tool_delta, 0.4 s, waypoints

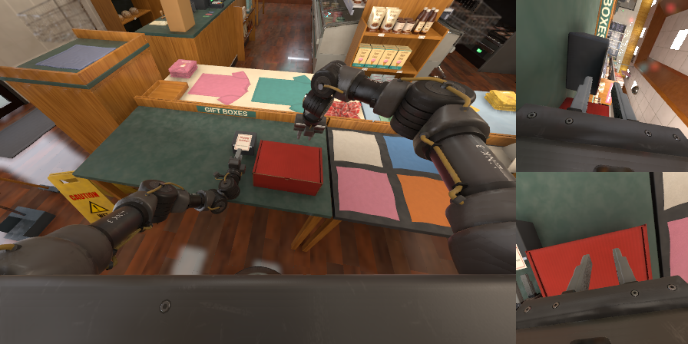R 200 516 556, 5 96 29, 98 0 -18, 35. L -91 641 568, 13 8 99, 1 -100 8, 32. Base. Head 0 54. Camera 1521, 0 81 58, 100 0 0

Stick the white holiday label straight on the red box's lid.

R500500500 L499498537499500500500 B500500500 E500500
